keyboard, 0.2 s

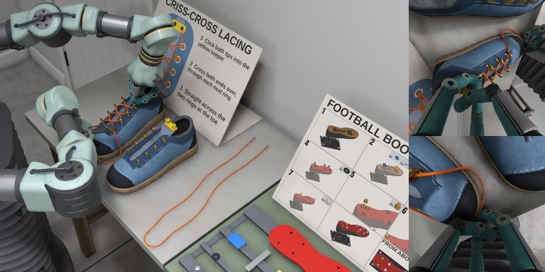R -309 979 928, 12 97 23, -43 26 -86, 11, tips 0 24 112, 7 5 147, -7 4 146. L -186 885 1053, -33 94 3, -40 -11 -91, 11, tips 0 -29 102, 4 -3 145, -5 -3 145. Base. Camera 1000, 0 70 72, 100 0 0

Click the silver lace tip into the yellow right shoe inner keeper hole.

R> x1 thumb 0 0 1 index -1 0 -1 L> z7
